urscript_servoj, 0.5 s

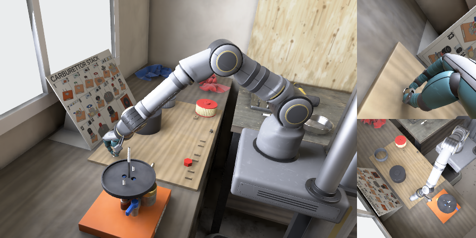R joints -17 53 4 84 -66 32 84, 595 119 849, -4 -17 -98, 97 -23 0, 2, tips 13 29 105, 13 50 106, 5 37 55. Torso joints 586. Base. Camera 209 779 1430, 21 -84 -49, -95 -29 9
servoj([-0.3001, 0.9216, 0.0752, 1.4624, -1.1568, 0.5648, 1.4634])
rq_move(248)
set_thumb([0.013, 0.029, 0.105])
set_index([0.013, 0.050, 0.106])
set_middle([0.005, 0.037, 0.055])
set_torso([0.586])
set_base([0.000, 0.000, 0.0000])

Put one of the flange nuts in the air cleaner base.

servoj([-0.2855, 0.6527, 0.1839, 1.6645, -1.1242, 0.5222, 1.2408])
rq_move(255)
set_thumb([0.014, 0.037, 0.103])
set_index([0.014, 0.042, 0.103])
set_middle([0.005, 0.038, 0.054])
set_base([0.000, 0.000, 0.0005])
